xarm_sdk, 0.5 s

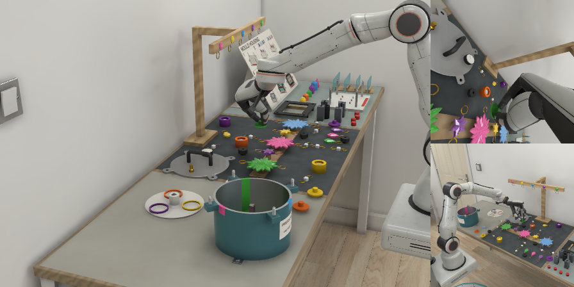R 670 -135 131, -12 -55 -83, 95 -29 6, 0, tips 21 51 176, 22 83 178, 10 62 94, -14 59 85, -31 58 77. Base. Camera -49 1576 790, 43 -82 -37, -89 -45 -3
arm.set_servo_cartesian([669.5, -134.6, 131.3, 175.7, 34.1, 70.6])
arm.set_gripper_position(0)
arm.move_thumb(21.4, 51.4, 176.3)
arm.move_index(22.4, 82.6, 177.9)
arm.move_middle(9.6, 62.3, 94.5)
arm.move_ring(-14.4, 59.3, 84.5)
arm.move_little(-30.6, 57.9, 76.5)
base.move(0.0, 0.0, 0.0)

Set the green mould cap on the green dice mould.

arm.set_servo_cartesian([622.7, 3.7, 152.4, 176.9, 33.7, 83.7])
arm.move_thumb(21.5, 55.5, 175.3)
arm.move_index(23.3, 79.4, 176.9)
arm.move_middle(9.5, 62.2, 94.2)
arm.move_ring(-14.8, 59.7, 84.4)
arm.move_little(-29.9, 57.8, 76.3)
base.move(0.1, 0.0, 0.0)
